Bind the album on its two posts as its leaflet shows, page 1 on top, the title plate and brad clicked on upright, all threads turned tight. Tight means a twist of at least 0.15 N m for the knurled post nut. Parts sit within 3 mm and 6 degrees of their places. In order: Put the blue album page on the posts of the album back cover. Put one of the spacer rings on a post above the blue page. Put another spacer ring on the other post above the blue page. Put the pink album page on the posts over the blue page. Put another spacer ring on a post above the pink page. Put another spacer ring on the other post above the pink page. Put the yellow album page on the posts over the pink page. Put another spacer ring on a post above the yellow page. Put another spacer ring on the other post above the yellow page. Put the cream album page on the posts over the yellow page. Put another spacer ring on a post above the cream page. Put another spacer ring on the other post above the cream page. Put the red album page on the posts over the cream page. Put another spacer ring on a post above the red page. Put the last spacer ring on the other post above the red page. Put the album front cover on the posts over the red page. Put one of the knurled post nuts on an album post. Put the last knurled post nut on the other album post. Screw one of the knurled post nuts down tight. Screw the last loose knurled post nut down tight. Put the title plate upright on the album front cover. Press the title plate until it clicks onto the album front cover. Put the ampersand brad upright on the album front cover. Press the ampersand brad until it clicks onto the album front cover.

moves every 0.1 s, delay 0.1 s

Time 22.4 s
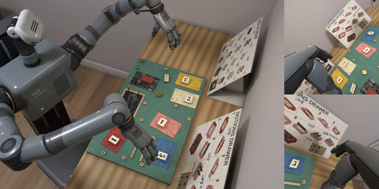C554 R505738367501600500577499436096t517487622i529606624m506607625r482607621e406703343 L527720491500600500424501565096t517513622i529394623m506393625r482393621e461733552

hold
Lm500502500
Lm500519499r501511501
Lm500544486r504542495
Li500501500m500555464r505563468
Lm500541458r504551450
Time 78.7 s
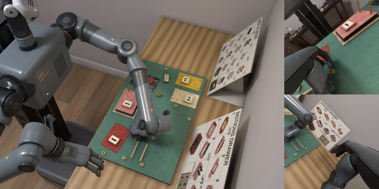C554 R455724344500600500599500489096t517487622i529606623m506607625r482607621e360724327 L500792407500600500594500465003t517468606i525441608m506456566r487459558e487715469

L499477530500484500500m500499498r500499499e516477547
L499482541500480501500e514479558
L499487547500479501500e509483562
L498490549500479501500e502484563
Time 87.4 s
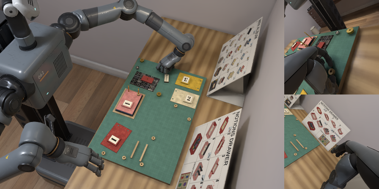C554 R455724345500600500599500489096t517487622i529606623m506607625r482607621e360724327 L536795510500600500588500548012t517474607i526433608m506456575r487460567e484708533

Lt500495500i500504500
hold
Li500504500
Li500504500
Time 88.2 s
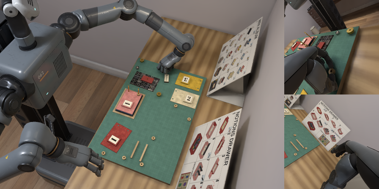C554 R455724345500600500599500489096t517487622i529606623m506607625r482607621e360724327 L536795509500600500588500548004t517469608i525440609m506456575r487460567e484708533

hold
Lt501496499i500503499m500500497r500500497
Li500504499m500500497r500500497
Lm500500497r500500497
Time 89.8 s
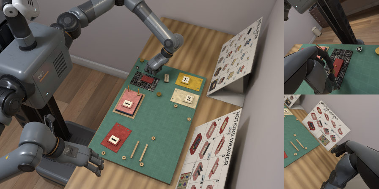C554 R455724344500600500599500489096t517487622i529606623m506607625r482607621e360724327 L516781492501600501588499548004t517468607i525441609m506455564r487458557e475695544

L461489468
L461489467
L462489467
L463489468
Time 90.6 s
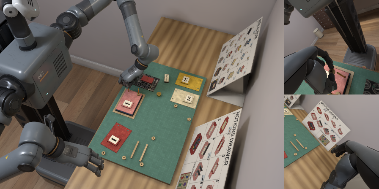C554 R455724344500600500599500489096t517487622i529606623m506607625r482607621e360724327 L485774467501600501588499548004t517468607i525441609m506455564r487458557e471689547

L498503498
hold
hold
L501501504499500501500
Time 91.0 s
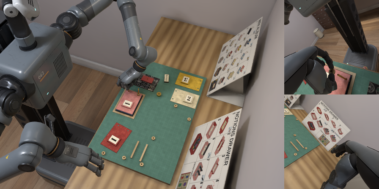C554 R455724345500600500599500489096t517487622i529606623m506607625r482607621e360724327 L484775466500600500588500548004t517468607i525441609m506455564r487458557e472690546

L503503508498500502500
L503505507
L502506505499500501500
L501506502
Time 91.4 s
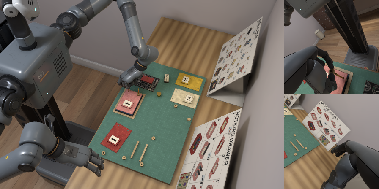C554 R455724345500600500599500489096t517487622i529606623m506607625r482607621e360724327 L485777468498600498588502548004t517468607i525441609m506455564r487458557e471690547

L500505500
L500503500
hold
hold
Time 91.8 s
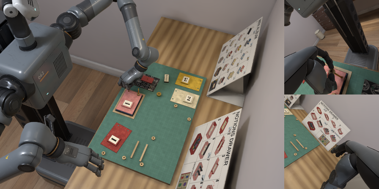C554 R455724344500600500599500489096t517487622i529606623m506607625r482607621e360724327 L485778469498600498588503548004t517468607i525441609m506455564r487458557e472691547

L500506500
L500512500
L500517500
L500519500
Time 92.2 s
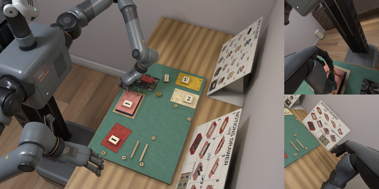C554 R455724345500600500599500489096t517487622i529606623m506607625r482607621e360724327 L485781469498600498588503548004t517468607i525441609m506455564r487458557e472692547

L500519501
L500517501
L499513500501500500500
L500508500
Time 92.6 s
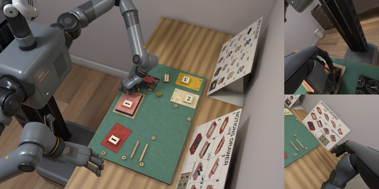C554 R455724345500600500599500489096t517487622i529606623m506607625r482607621e360724327 L485790469498600498588503548004t517468607i525441609m506455564r487458557e475696545

L500504500
hold
Lt501497500r500499500
L500501501
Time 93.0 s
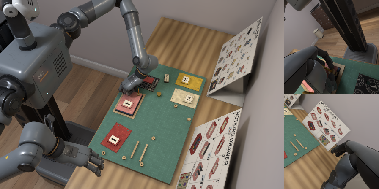C554 R455724345500600500599500489096t517487622i529606623m506607625r482607621e360724327 L485791468498600498588503548004t517468607i525441609m506455564r487458557e475697544

Lt501498500i500504498
Lt500499500i500501499
Lt500501500i500499500r500501500
Lt500502500
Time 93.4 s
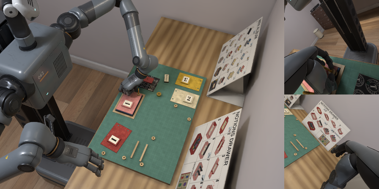C554 R455724344500600500599500489096t517487622i529606623m506607625r482607621e360724327 L485791468498600498588503548004t517468607i525441609m506455564r486457557e475697544

Lt500503500i500498500
Lt500503500i500497500
Lt500505501i501495500
L500500500t500505501i500495501
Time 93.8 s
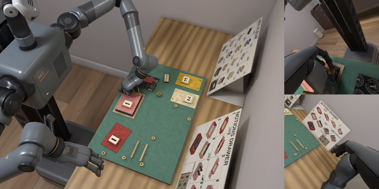C554 R455724345500600500599500489096t517487622i529606623m506607625r482607621e360724327 L485791469498600498588503548008t517471606i525438608m506455564r487458557e475697544

Li500495501
Lt500503501
L500498500t500502500
L500488500t500500501m500501511r500502510
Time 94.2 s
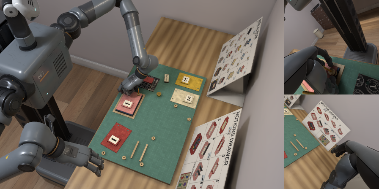C554 R455724345500600500599500489096t517487622i529606623m506607625r482607621e360724327 L485791469498600498588503548015t517476607i526434609m506455564r487458557e475697544

L500476500t501500500m500501508r500501507e494487504
L500463500499498500500t500503501i500497501m500500506r500501506e488482509
L504456501500493500500t500508503i501491503m500500504r500500503e484482512
L516467505500482500500t500511503i501488503m500500503
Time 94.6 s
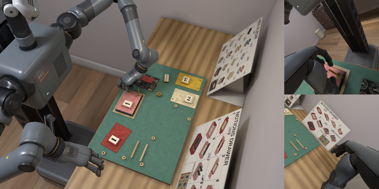C554 R455724344500600500599500489096t517487622i529606623m506607625r482607621e360724327 L485779469498600498586503551017t517478608i526431610m506456572r487460564e472692547

L529484509500472500500t500509502i501490502
L537498512500467500500
L538505514500466500500
L538507514500466500500
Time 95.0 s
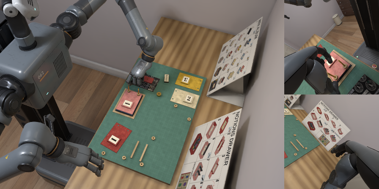C554 R455724345500600500599500489096t517487622i529606623m506607625r482607621e360724327 L498773473499600498558502582033t517488611i527420612m506456575r487460566e465688552

L538507513501466499500
L537508512501467499500
L538508513500467499500
L538508513500466499500
